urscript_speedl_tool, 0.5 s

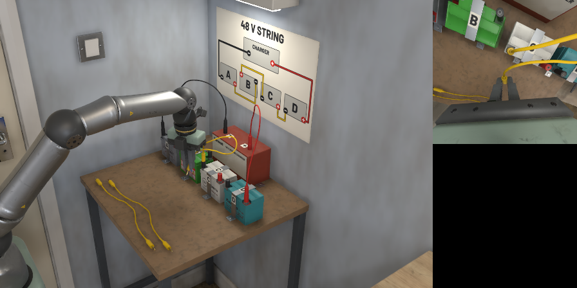R -91 796 1288, 4 100 3, 88 -2 -47, 11. Camera 1722, 0 49 87, 100 1 0

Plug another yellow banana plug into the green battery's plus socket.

speedl(in_tool([0.158, -0.081, -0.044, 0.01, 0.73, 0.04]), a=5)
rq_move(254)
